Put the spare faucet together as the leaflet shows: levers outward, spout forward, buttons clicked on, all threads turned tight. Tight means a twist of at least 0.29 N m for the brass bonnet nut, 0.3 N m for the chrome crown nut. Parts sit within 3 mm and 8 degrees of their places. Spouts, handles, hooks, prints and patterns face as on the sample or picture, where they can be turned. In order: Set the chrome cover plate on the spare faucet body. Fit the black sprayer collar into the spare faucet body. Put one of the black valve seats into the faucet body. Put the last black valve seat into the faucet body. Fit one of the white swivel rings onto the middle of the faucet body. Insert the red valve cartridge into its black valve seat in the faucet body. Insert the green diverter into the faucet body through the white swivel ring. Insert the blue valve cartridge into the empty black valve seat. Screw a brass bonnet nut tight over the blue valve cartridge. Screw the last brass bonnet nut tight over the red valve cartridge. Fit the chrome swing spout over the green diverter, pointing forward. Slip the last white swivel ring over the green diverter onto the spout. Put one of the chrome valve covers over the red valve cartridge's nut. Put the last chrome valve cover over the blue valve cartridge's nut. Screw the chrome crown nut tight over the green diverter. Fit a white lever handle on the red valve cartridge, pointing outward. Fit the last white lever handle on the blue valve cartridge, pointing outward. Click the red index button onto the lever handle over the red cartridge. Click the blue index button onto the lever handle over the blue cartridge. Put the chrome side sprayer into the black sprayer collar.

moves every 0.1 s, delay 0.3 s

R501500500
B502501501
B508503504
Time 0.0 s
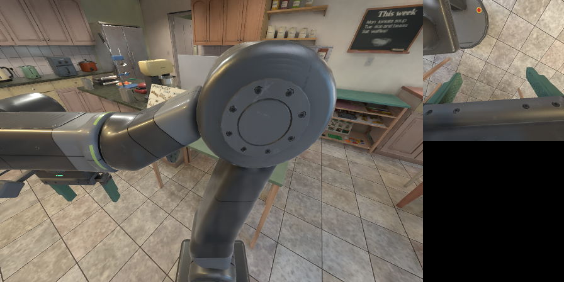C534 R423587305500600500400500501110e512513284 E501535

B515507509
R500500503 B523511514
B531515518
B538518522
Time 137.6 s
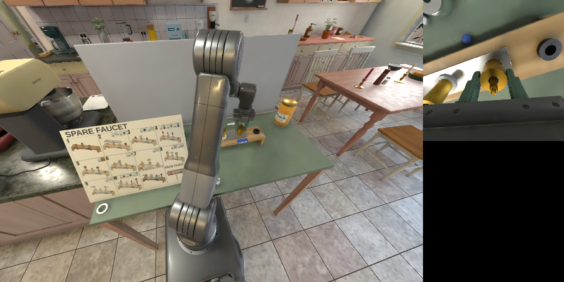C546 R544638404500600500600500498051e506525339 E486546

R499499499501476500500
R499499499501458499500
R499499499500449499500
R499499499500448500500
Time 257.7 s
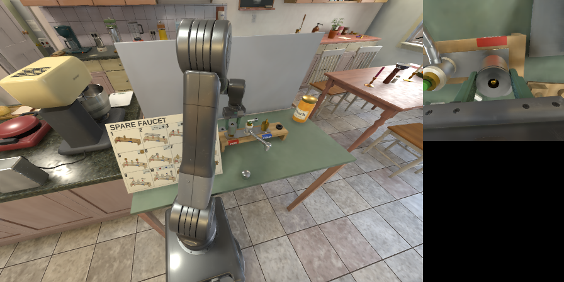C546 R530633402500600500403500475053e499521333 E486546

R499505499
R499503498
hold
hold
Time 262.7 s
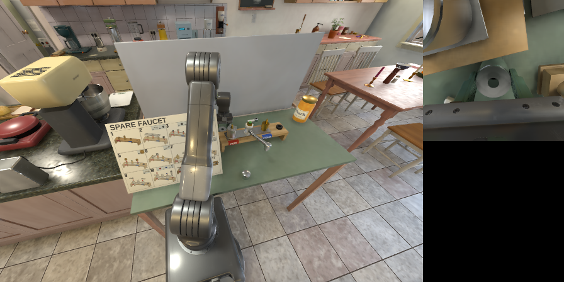C546 R520659423501600493400500492052e496540360 E486546

R524463507
R537463511
R543467512
R545470511
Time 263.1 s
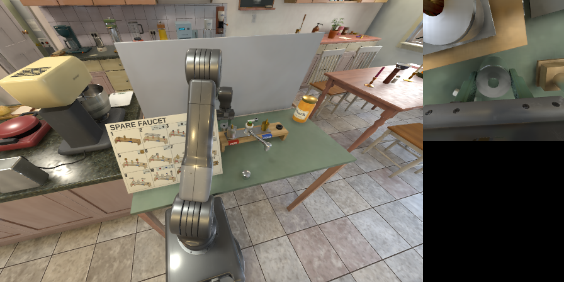C546 R523650424501600493400500492052e497538357 E486546

R546470508500500500500
R546470503
R546470497
R545470491
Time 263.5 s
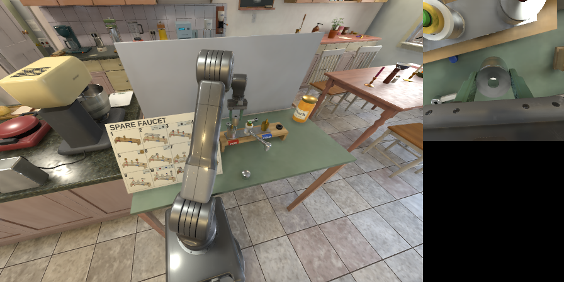C546 R541636429500600493400500492052e505538357 E486546

R544470486
R543471482
R542474480
R537480481
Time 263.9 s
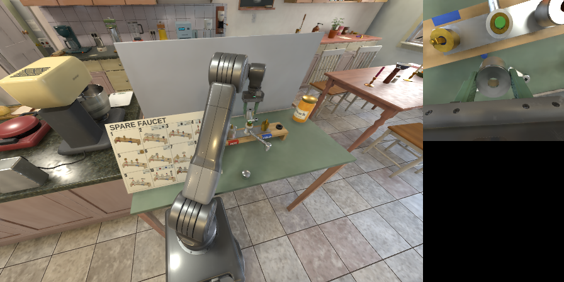C546 R561624428500600493400500492052e514540356 E486546

R529489484
R518497489
R508501495
R502501498
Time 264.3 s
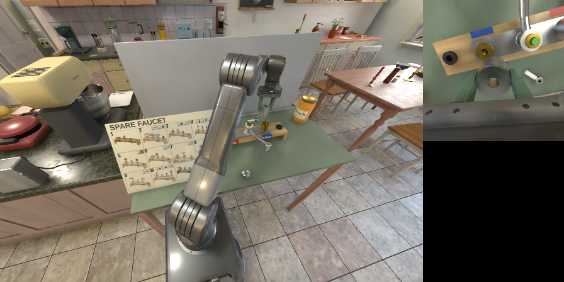C546 R578614420500600493400500492052e522540352 E486546

hold
R499499498
hold
hold
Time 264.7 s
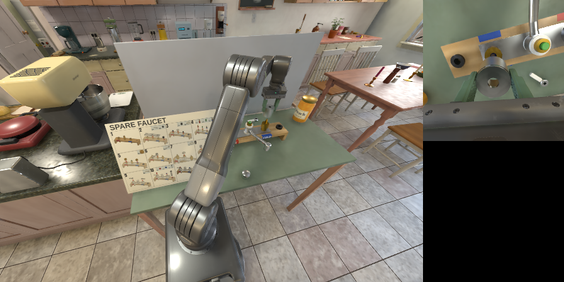C546 R582615419500600493400500492052e525540351 E486546

R499504491
R499510484
R499513487
R499515495500500499500
R499516499
R499515499
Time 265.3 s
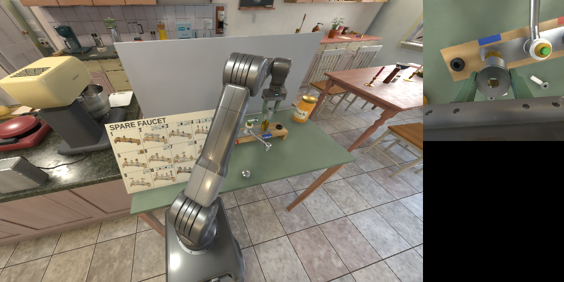C546 R582616416500600493400500492052e524539349 E486546

R500511498
R500507498
R499504499
R499502499
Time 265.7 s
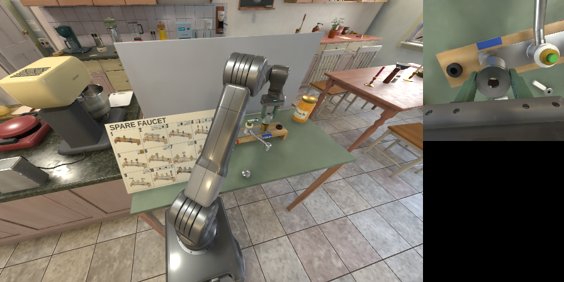C546 R582624414501600493400501492052e525539350 E486546

R499501499
hold
R499501498
R499501498
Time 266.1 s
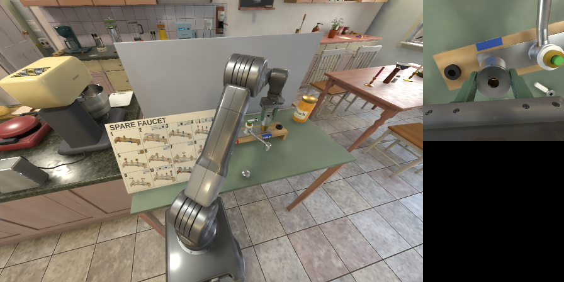C546 R582627414501600493400501492052e525540350 E486546

hold
hold
R499503499
R499507499
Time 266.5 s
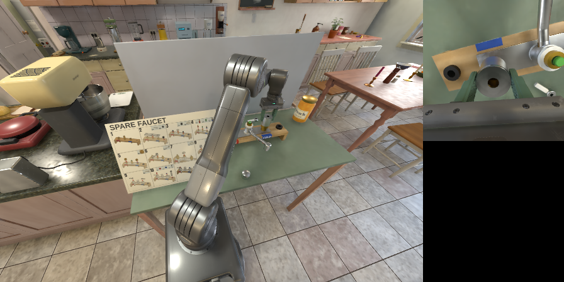C546 R582628414501600493400501492052e525540351 E486546

R499510499
R500511499
R499514499
R499515499
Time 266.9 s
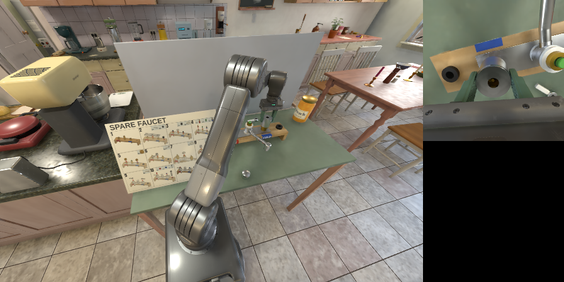C546 R582629414501600493400501492052e525541351 E486546

R499513499
R500509498
R500505498
R499502499
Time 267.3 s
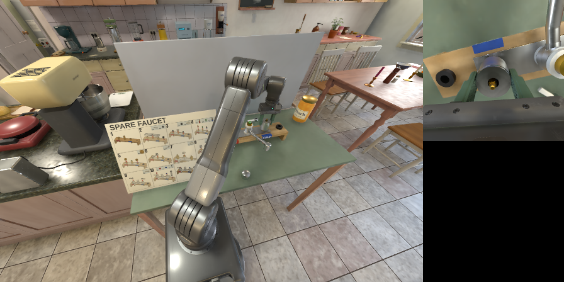C546 R582636414501600493400501492052e526542353 E486546

hold
hold
hold
R499500498500500500511
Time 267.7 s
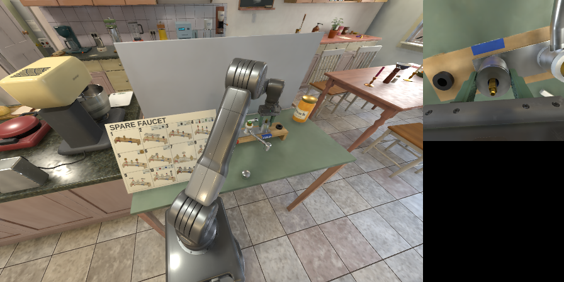C546 R582639414501600493400501492052e526543353 E486546

hold
hold
hold
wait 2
R499492499
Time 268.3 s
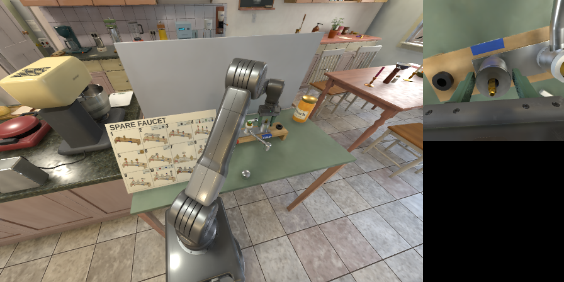C546 R582639414501600493400500492063e527543353 E486546

R499480499
R498466498
R495455496
R483460490501498501500
R466476482501497501500
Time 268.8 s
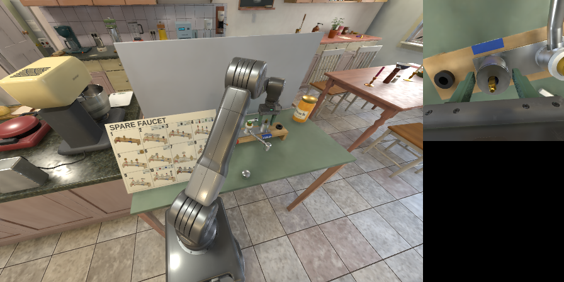C546 R582636414501600493400500492063e526542352 E486546

R454493475501495500500
R450501473501494500500
R453505471501494500500
R456508469500494501500
